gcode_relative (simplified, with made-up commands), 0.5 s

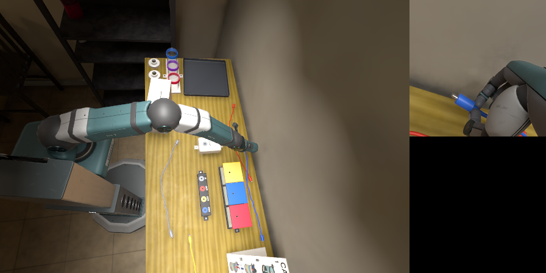R 200 -719 881, 22 -5 -97, -13 -99 2, 0, tips 18 35 107, 19 51 108, 7 44 63. Base. Camera -170 -386 1818, 40 -11 -91, 6 -99 14

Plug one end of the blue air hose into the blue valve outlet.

G91 G1 X29.5 Y52.0 Z49.8 A-2.5 B9.7 C15.2 S0.0
M100 (thumb) -0.1 2.3 -0.9
M100 (index) -0.1 -1.0 -1.0
M100 (middle) 0.0 0.9 -1.0
